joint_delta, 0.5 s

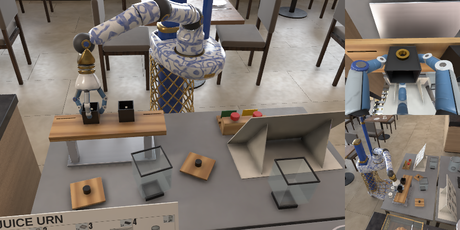R joints 48 62 -38 54 54 65 -129, 419 -578 186, 34 -10 -94, 69 70 18, 58, tips 0 -38 146, 35 20 146, -28 16 145. Torso joints 529. Base. Camera 1359 -664 891, -72 32 -62, 39 92 3

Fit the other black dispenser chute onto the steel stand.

R500499500502500499499516t500490500i509504500m489506500
